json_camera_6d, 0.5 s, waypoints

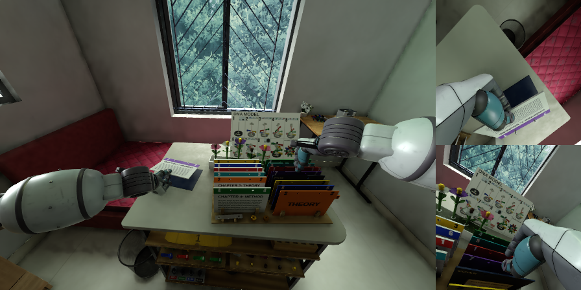R 329 84 595, 3 79 61, 28 -59 75, 1, tips 21 43 153, 24 73 155, 9 54 93. L -238 141 710, 22 -36 91, 8 -92 -38, 0, tips 23 -48 153, 25 -67 155, 9 -56 78. Base. Head 0 32. Camera 570, 0 -85 -53
{"right": {"position": [0.329, 0.084, 0.595], "rotation": [-0.958, -0.149, 0.245, 0.285, -0.595, 0.752], "gripper": 0.001, "thumb": [0.021, 0.043, 0.153], "index": [0.024, 0.073, 0.155], "middle": [0.009, 0.054, 0.093]}, "left": {"position": [-0.238, 0.141, 0.710], "rotation": [-0.972, -0.159, 0.172, 0.083, -0.921, -0.382], "gripper": 0.000, "thumb": [0.023, -0.048, 0.153], "index": [0.025, -0.067, 0.155], "middle": [0.009, -0.056, 0.078]}, "base": [0.000, 0.000, 0.000], "head": [-0.001, 0.559]}

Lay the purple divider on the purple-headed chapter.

{"right": {"position": [0.331, 0.106, 0.606], "rotation": [-0.958, -0.149, 0.245, 0.285, -0.594, 0.752], "gripper": 0.000, "thumb": [0.022, 0.043, 0.153], "index": [0.024, 0.073, 0.155], "middle": [0.009, 0.054, 0.092]}, "left": {"position": [-0.237, 0.158, 0.720], "rotation": [-0.972, -0.158, 0.172, 0.082, -0.920, -0.383], "gripper": 0.000, "thumb": [0.028, -0.069, 0.144], "index": [0.028, -0.049, 0.147], "middle": [0.009, -0.055, 0.078]}, "base": [0.000, 0.000, 0.000], "head": [-0.002, 0.562]}
